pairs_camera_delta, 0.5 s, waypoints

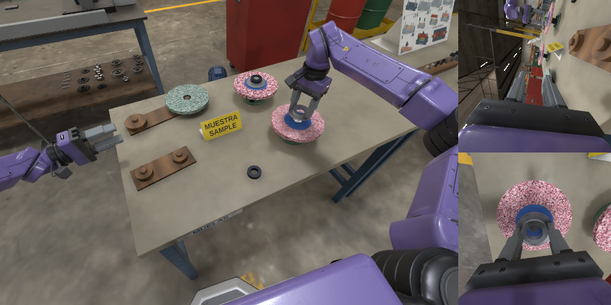R 235 -142 675, 1 61 79, -69 -57 45, 51. L -327 -53 594, 86 -41 31, 0 61 79, 36. Base. Head -17 52. Camera 572, 0 -61 -79

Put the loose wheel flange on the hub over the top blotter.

R: position x=+0 y=+17 z=+21 grip=-10 | L: position x=+0 y=+0 z=+0 | base forward=+0 left=+0 turn_left=+0.0 | head pan=+0.2 tilt=-0.1
